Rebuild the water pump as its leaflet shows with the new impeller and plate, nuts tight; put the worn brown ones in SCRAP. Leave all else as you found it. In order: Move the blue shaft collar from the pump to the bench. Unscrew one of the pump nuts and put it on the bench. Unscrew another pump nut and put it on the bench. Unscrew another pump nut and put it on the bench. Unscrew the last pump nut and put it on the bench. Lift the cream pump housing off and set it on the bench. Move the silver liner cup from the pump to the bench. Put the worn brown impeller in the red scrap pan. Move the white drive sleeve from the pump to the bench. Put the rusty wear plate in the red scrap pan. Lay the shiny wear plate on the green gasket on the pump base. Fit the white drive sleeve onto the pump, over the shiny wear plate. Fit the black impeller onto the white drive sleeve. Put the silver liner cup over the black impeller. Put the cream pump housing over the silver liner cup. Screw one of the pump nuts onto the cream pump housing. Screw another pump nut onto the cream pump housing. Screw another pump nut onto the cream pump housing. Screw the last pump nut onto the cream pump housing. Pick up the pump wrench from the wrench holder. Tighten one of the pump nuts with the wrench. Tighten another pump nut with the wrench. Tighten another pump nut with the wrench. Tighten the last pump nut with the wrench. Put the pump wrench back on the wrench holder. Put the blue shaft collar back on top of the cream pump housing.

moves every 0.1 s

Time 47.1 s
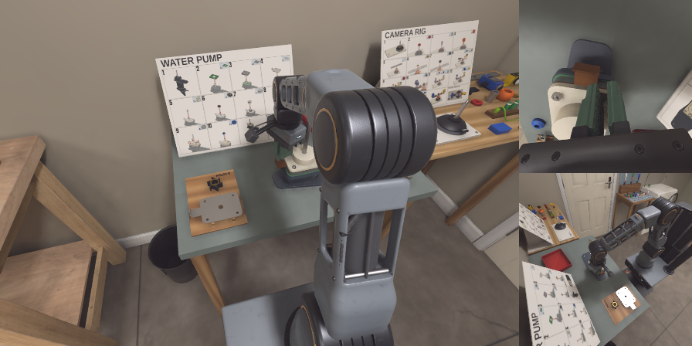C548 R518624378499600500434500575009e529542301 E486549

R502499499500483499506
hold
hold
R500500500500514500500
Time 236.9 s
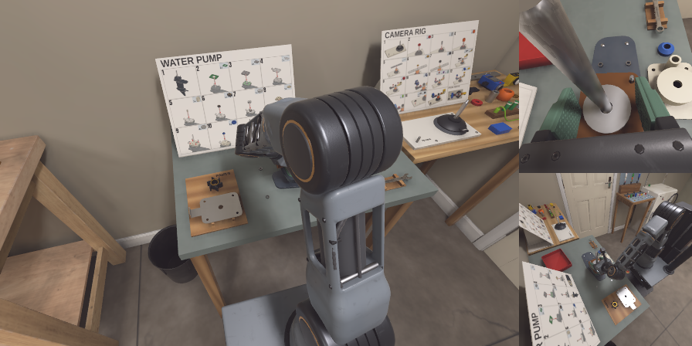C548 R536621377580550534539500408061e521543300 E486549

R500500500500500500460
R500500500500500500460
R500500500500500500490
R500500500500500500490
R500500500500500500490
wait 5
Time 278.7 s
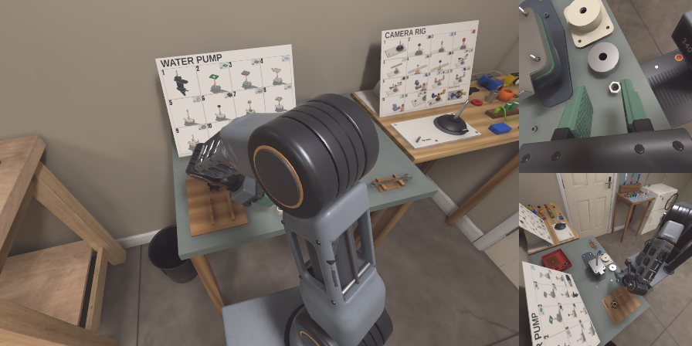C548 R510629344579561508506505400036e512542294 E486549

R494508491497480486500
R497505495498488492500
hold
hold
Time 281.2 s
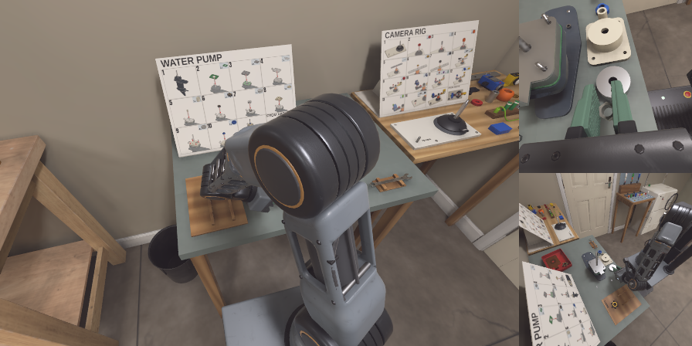C548 R520627348584550521524500403016e515541292 E486549

R507445533
R507445536500499499500
R508445536
R508446536
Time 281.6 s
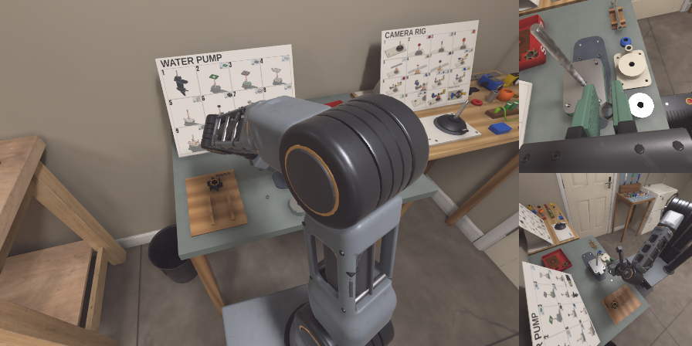C548 R523604362584551521525500403016e521539289 E486549

R507448535501499499500
R506458529
R505470520
R503484511
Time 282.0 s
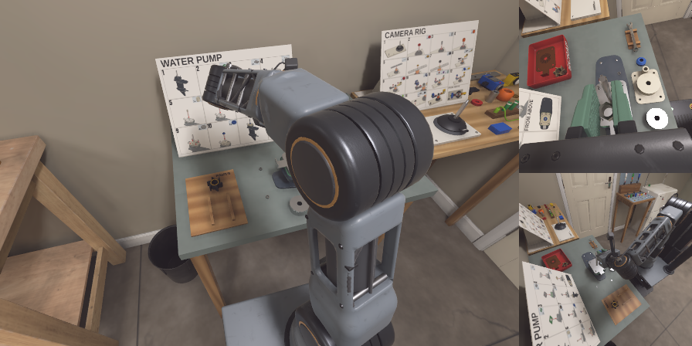C548 R526587373584550522525500403016e522539291 E486549

hold
hold
hold
hold
R513500504
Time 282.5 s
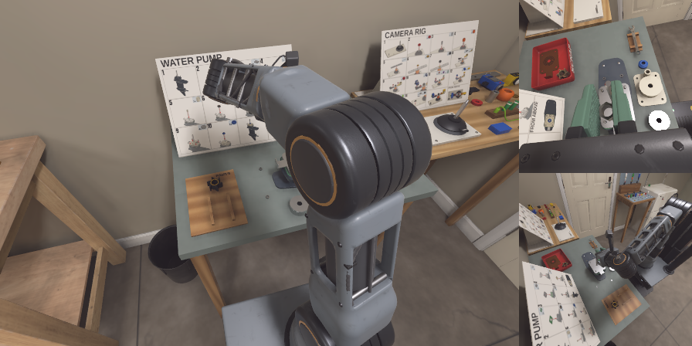C548 R526585374584550522526500403016e522539291 E486549

R526501506
R529504506
R521506504
R510509503
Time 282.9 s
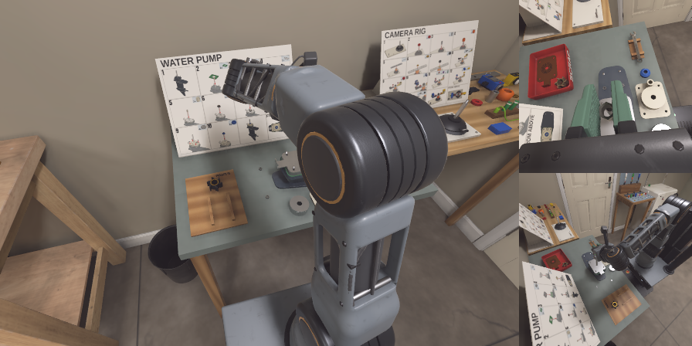C548 R536587376584550522525500403016e525539291 E486549

R503509501
R500506500
hold
hold
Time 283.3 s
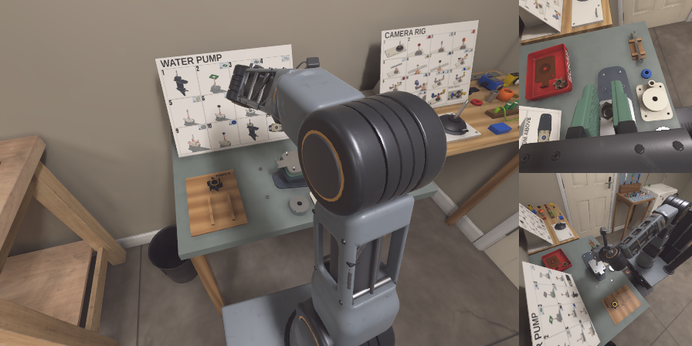C548 R536589377584550522526500403016e525539291 E486549

hold
R500512500
R500525500
R500535501
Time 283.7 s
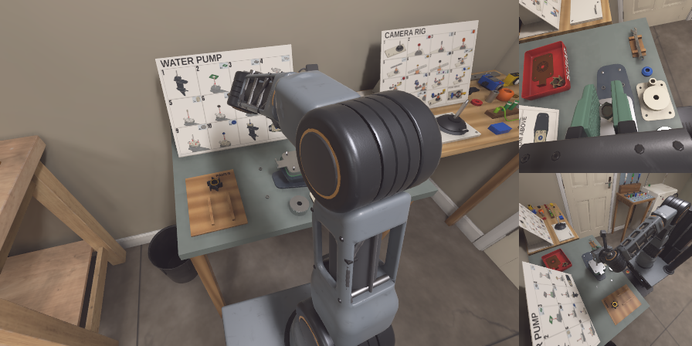C548 R537594377584550522526500403016e524540293 E486549

R500539500
R500541501
R500540501
R500536501
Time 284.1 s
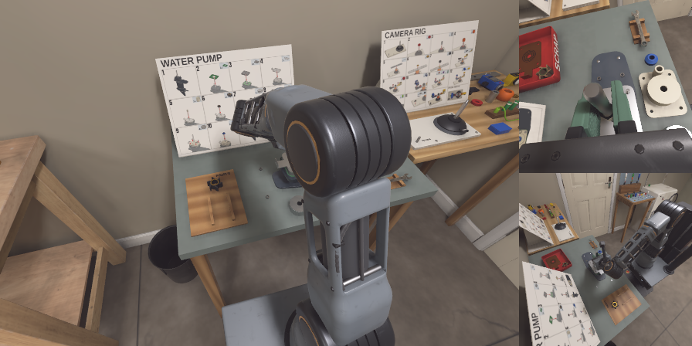C548 R537611377584549522526500403016e522542299 E486549

R500531501
R500524501
R500518501
R500510501
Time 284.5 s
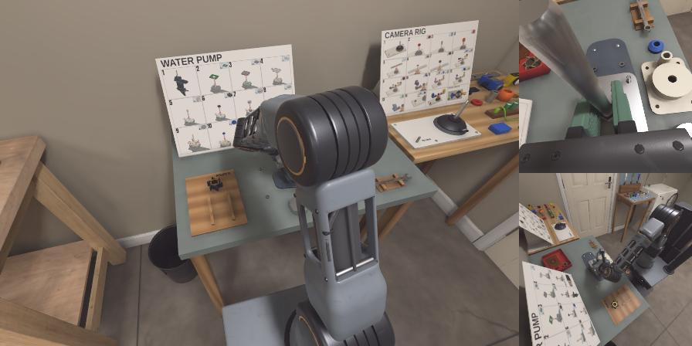C548 R537621377584549522526500403016e520545305 E486549

hold
hold
R500502501
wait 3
R500501501500500501519
hold
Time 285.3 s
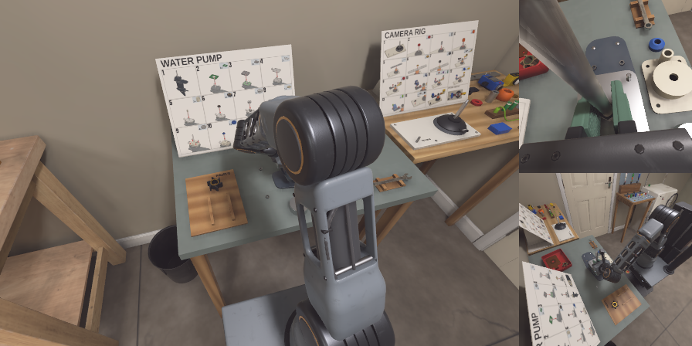C548 R537622377584550522526500403016e520545305 E486549

R500500501500500500500
hold
hold
hold
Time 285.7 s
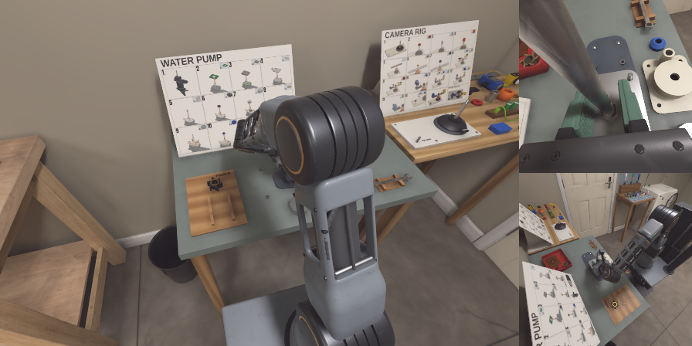C548 R537622377584550522526500403035e520545305 E486549

hold
hold
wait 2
R490492497
R479484494500499500526
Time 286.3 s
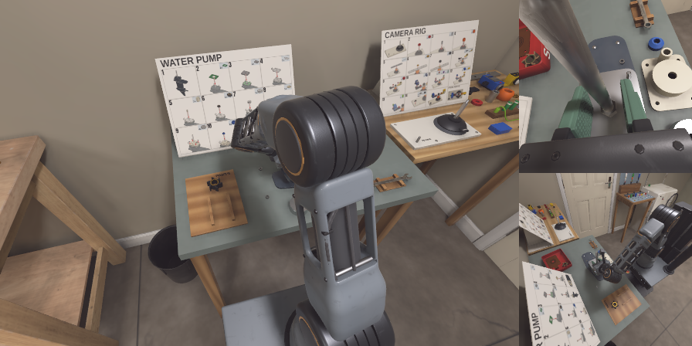C548 R534620376584550522526500403035e519545304 E486549

R469482492500497500500
R464487491500494500500
R454498489500489500500
R445507487500485500500
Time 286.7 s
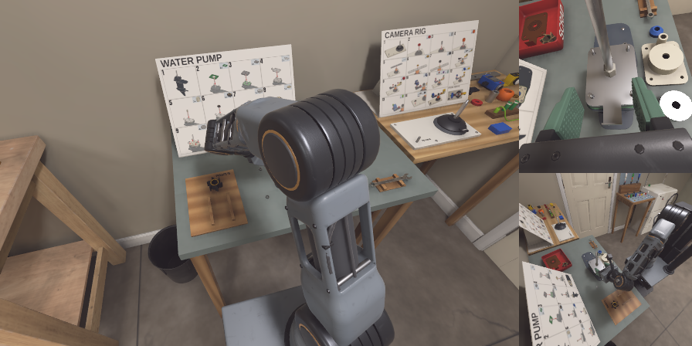C548 R517617372580550532537500407061e516544299 E486549

R439513486500482500500
R438516485499481500500
R438517485499480500500
R438517485500480500500
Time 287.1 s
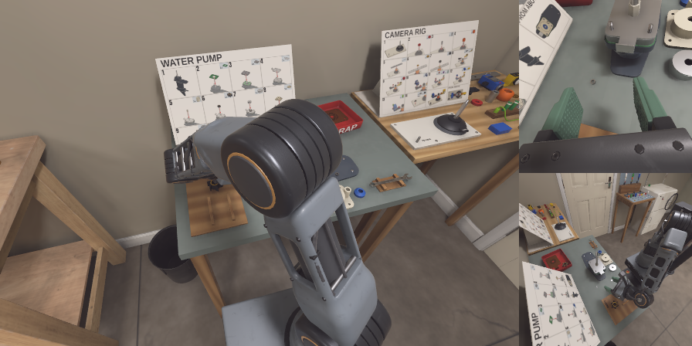C548 R491623366569550553561500421061e507545296 E486549

R438517485500480501500
R441516486500481501500
R451514489500484500500
R465510492500489500500
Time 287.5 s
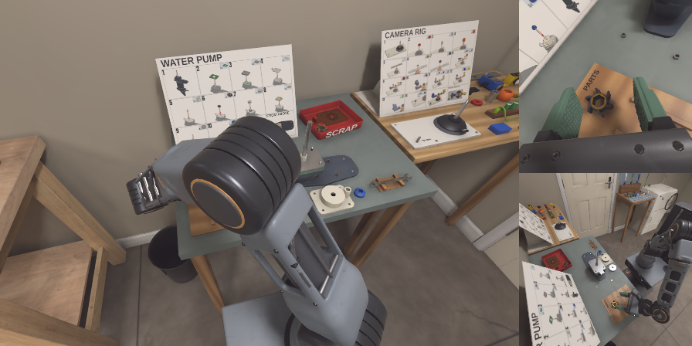C548 R469629361554549568578500438061e497549293 E486549

R482506496500494501500
R494502499
hold
hold
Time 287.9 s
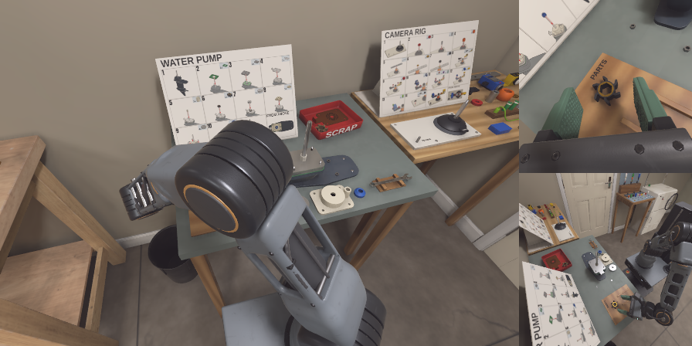C548 R466630360551550570580500441061e495550293 E486549

R504508507499497500500
R507516515499495500500
R508518517500495500500
R508516515
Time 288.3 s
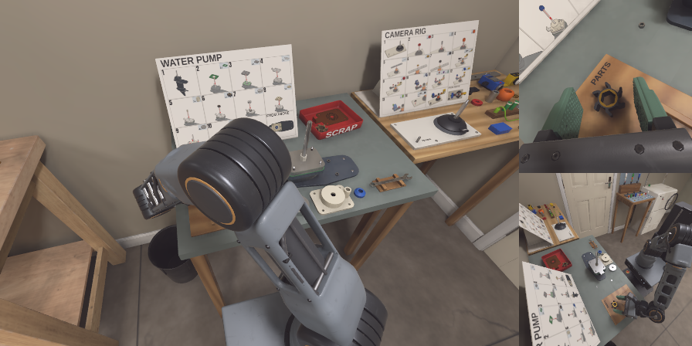C548 R468635365547550572584500445061e495551295 E486549

R508514512500498500500
R507513511
R504508506
R501502503500500500460
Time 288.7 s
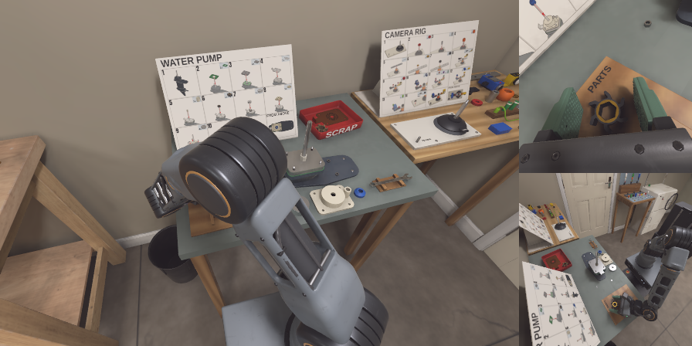C548 R470640369547550573584500446061e494553299 E486549

R500499500500500500460
R500500500500500500460
hold
hold
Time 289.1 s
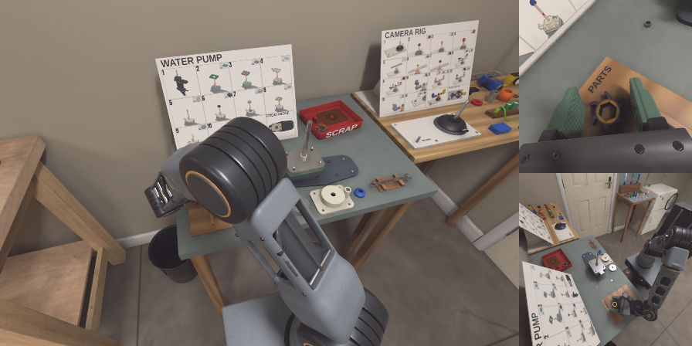C548 R470640369547550573584500446050e494553299 E486549

R500500500500500500460
R500500500500500500460
R500500500500500500490
R500500500500500500490
R500500500500500500490
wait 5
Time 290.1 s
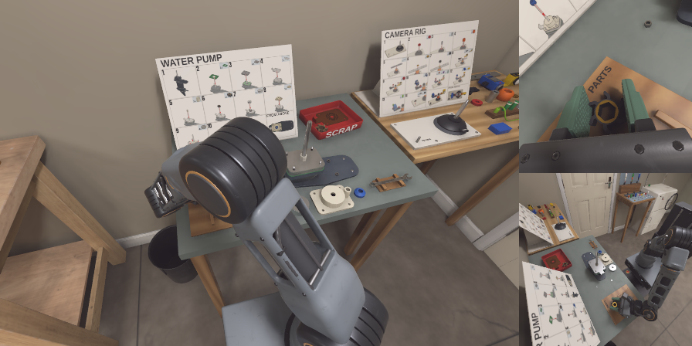C548 R470640369547550573584500446038e494553299 E486549

R500490500
R501479500
R507470500500502500500
R515466501500504500500
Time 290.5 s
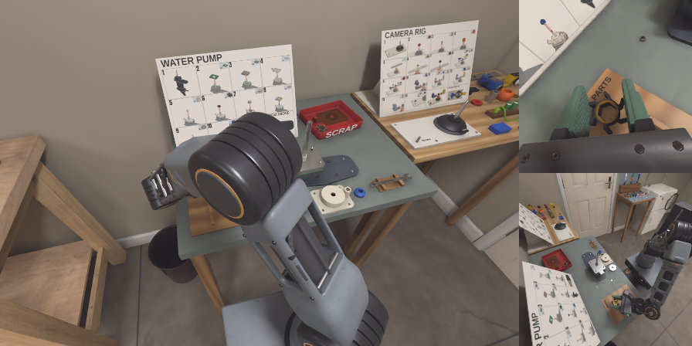C548 R472631369548550572583500445038e497550296 E486549

R528464503500506500500
R539464503500509500500
R545464503501511500500
R547463503501511500500
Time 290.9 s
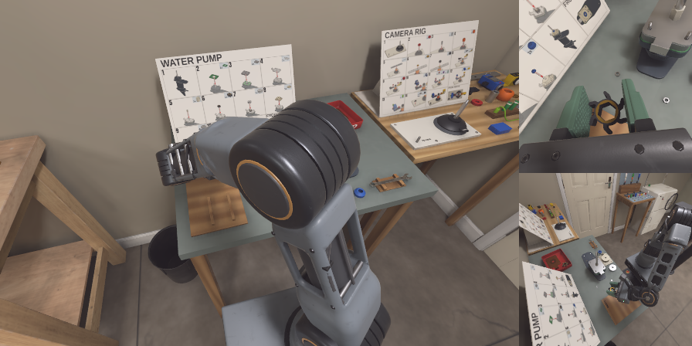C548 R488615370556550566576501435038e509543291 E486549

R548463503500511499500
R548463504500511499500
R547463504500512499500
R547462503500511500500
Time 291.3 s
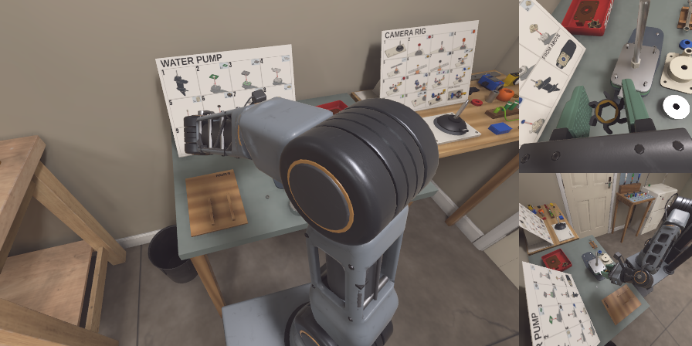C548 R508600372566550556564500423038e521538285 E486549

R547463503500511500500
R544465503500511500500
R535472503500509499500
R524480501500506499500
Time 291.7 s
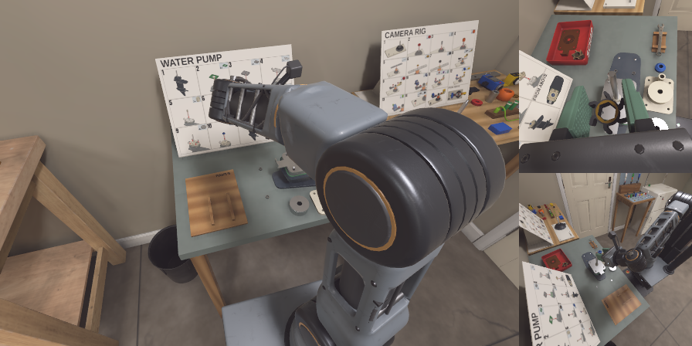C548 R525587372573550546554500416038e528536280 E486549

R512490501
R504496501
hold
R500500500
R502500501
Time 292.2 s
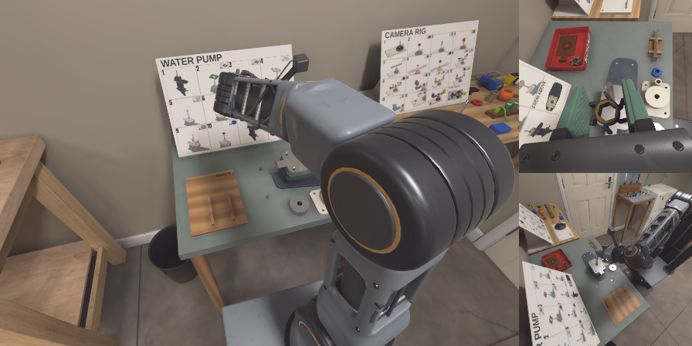C548 R527585373574550545552500415038e528536279 E486549

R511500507
R521501512500499500500
R524504513
R518508510501499500500
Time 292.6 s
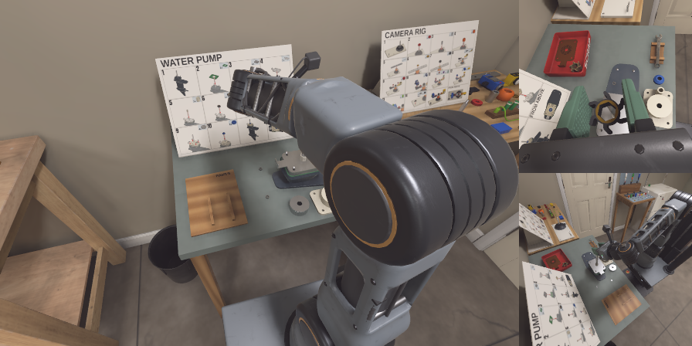C548 R534586376573550546553500415038e529536280 E486549

R510519505
R503530502
R500537501
R500540500
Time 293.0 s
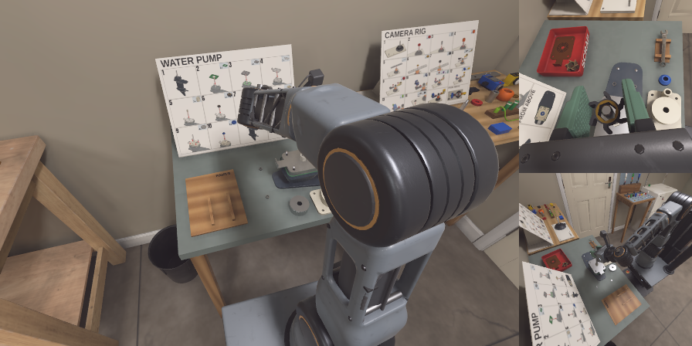C548 R536597378573550546553500415038e528537284 E486549

R501541500
R500540500
R500534500
R500526500
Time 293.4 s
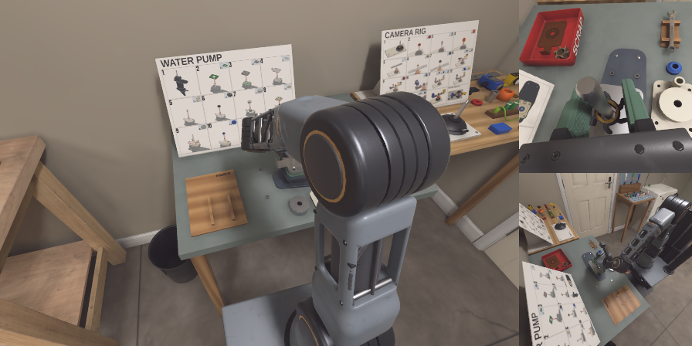C548 R536613378573549547553500415038e525539292 E486549

R500514499
hold
hold
hold
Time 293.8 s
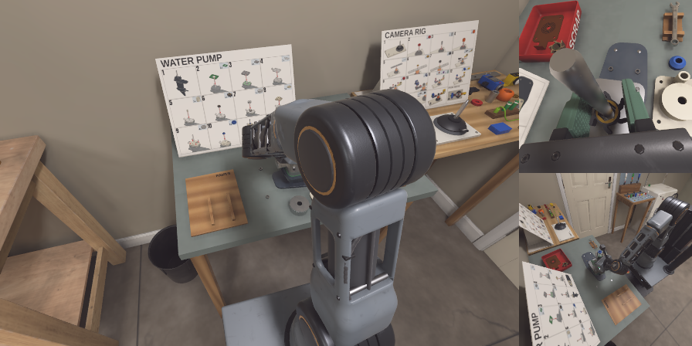C548 R536617378573550547554500416038e524540294 E486549

R500501500
R500503500
R500504500
R500505500
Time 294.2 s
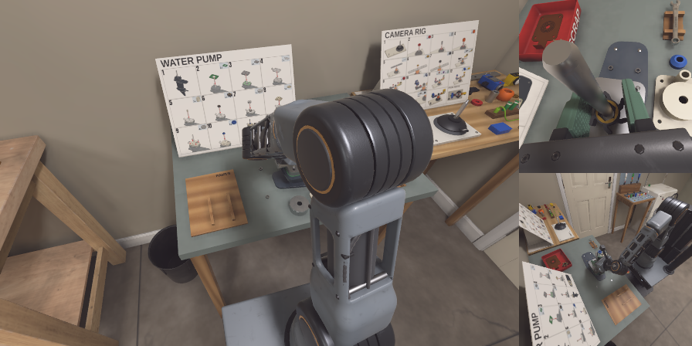C548 R536618378573550547553500416038e524540294 E486549

hold
hold
hold
R500504500
R500508500
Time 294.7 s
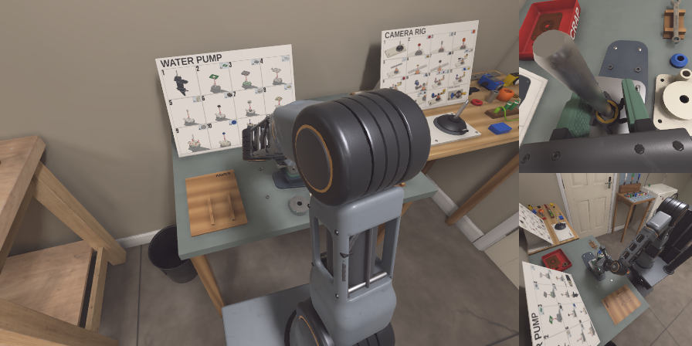C548 R536619378573550547554500416038e524540295 E486549

R500509500
R501508500
hold
R500502500
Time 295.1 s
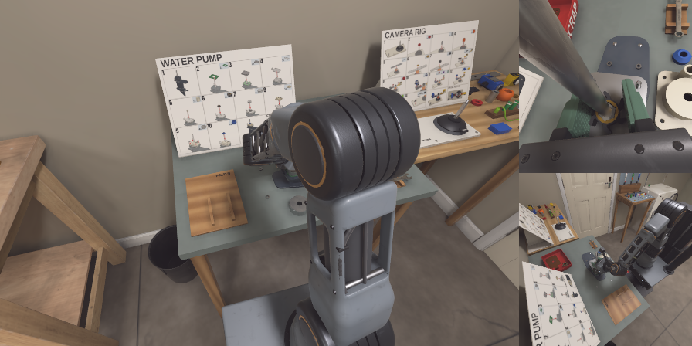C548 R537622378573550547554500416038e523541297 E486549

hold
hold
R500501500
R500502500
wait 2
R500501500
R500501500499500500523
hold
R500500500500500500500
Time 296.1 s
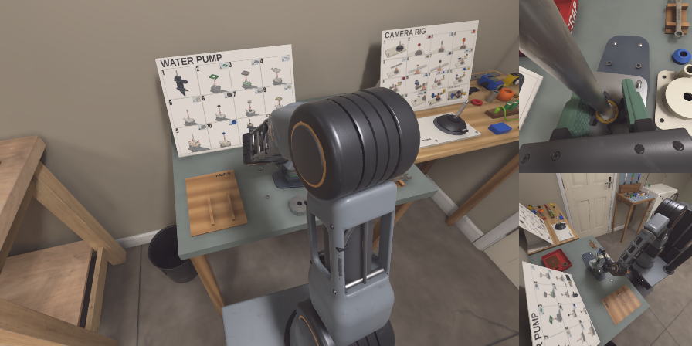C548 R536622378573550546554500416038e523541297 E486549

hold
hold
hold
hold
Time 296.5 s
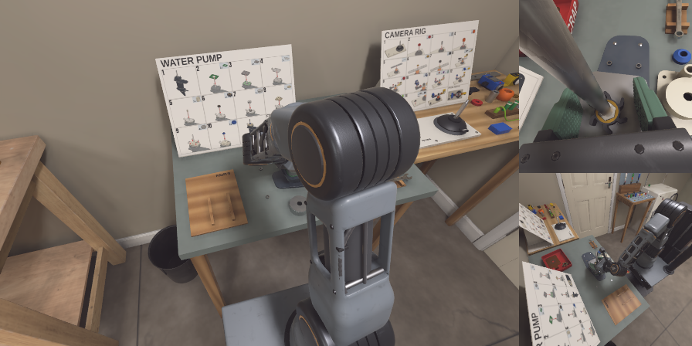C548 R536622378573550546554500416061e523541297 E486549

hold
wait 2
R492491495
R483483488500500500510
R480481480500501500500
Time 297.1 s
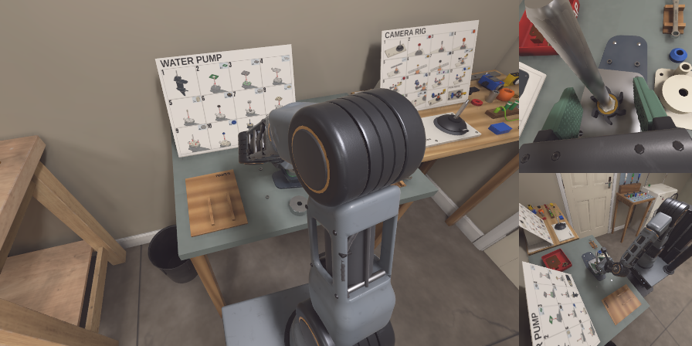C548 R533619376573550547554500416061e523540294 E486549

R482486474500502500500
R487497463500505500500
R491510453500507500500
R490524450500508500500
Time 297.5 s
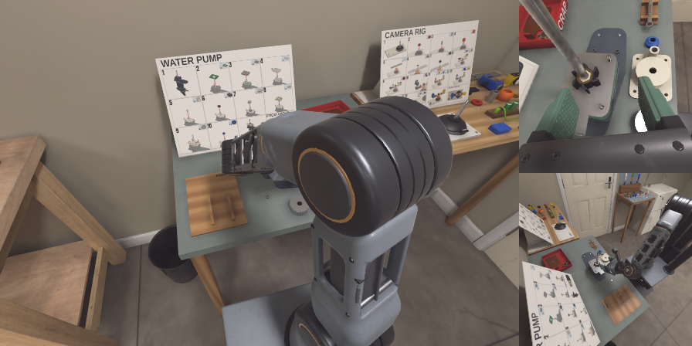C548 R527617361576550542549500413071e523538286 E486549

R486532452500509500500
R486530462500508500500
R490522473499505500500
R495512485499503500500
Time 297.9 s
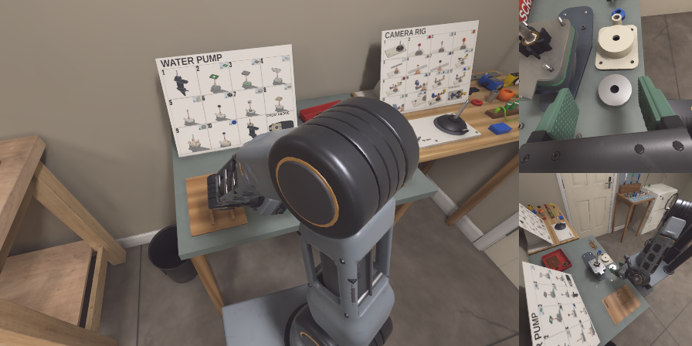C548 R522629345579550535540500408071e518539287 E486549

hold
hold
hold
R508509503
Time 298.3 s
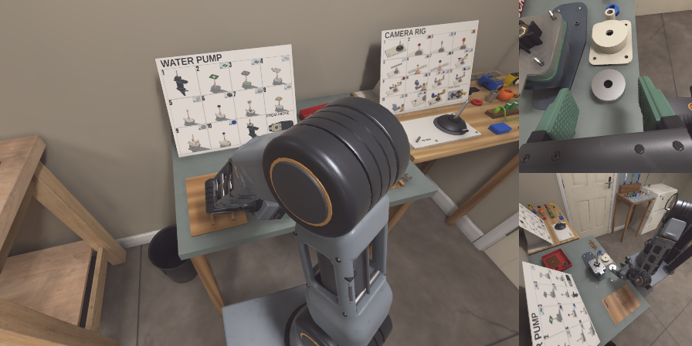C548 R521630344580550534539500408071e517539288 E486549

R516516507
R519518508
R517516507
R515515506
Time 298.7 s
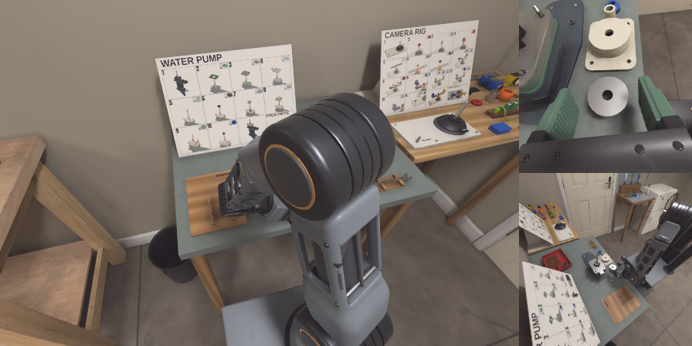C548 R528636347580550534539500408071e516541293 E486549

R513513505
R507507503
R502502501500500500460
R500500500500500500460
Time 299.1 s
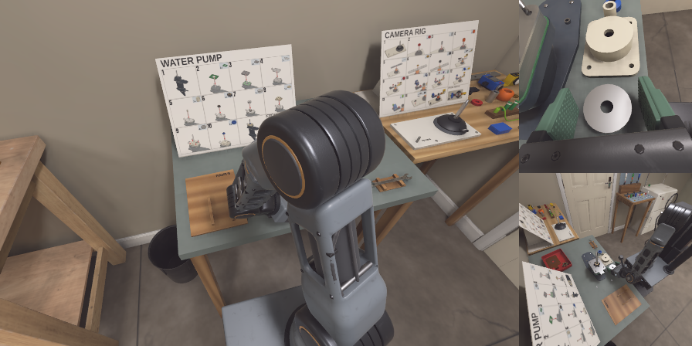C548 R531640348580550534539500408071e516542296 E486549

R500500500500500500460
hold
R500500500500500501460
R500500500500500500460
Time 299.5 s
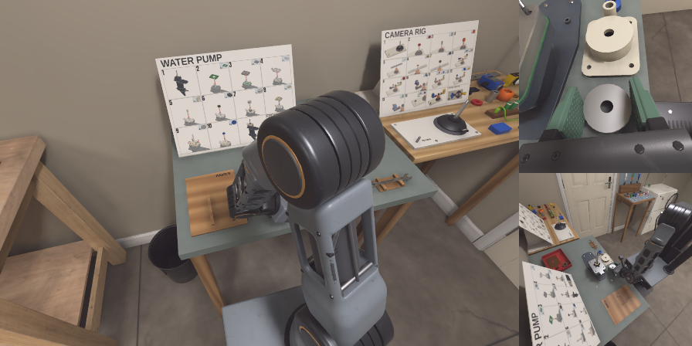C548 R532640348580550534539500408053e516542296 E486549

R500500500500500500490
R500500500500500500490
R500500500500500500490
hold
hold
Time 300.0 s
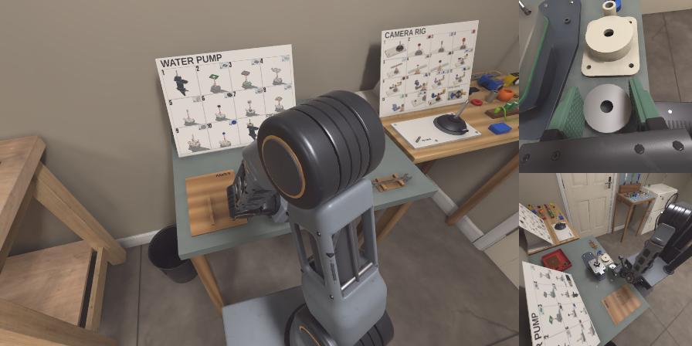C548 R531640348580550534539500408052e516542296 E486549

hold
hold
R500490500
R500478501
R498463507
